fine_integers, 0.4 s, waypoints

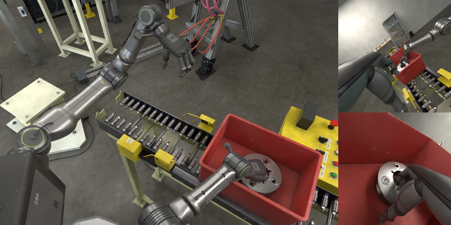R 904 80 26, 0 10 -100, 100 1 0, 72, tips 22 -12 147, 24 83 147, 7 72 145, -12 88 140, -23 40 74. L 677 422 367, 15 -22 -96, -55 79 -26, 85, tips 20 34 137, 29 -74 145, 8 -62 139, -14 -71 140, -22 -40 74. Camera 496 -261 971, 12 62 -77, 98 -21 -2
90361,7971,2554,-21615,-21754,-1026,7189,2151,-1218,14680,2394,8327,14702,663,7175,14485,-1167,8751,14017,-2262,4049,7382,67678,42162,36661,-9139,28989,-3895,8473,2030,3449,13743,2944,-7439,14540,758,-6168,13900,-1435,-7057,13969,-2198,-4016,7382

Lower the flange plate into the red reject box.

90338,7896,2302,-21638,-21718,-988,7885,1760,-411,14763,2494,9527,14802,460,9136,14902,-1474,9426,14301,-2248,4036,7431,67681,42125,36703,-9015,29035,-3870,8467,2006,3736,13587,2936,-7379,14513,797,-6108,13893,-1457,-7124,13954,-2238,-4032,7441
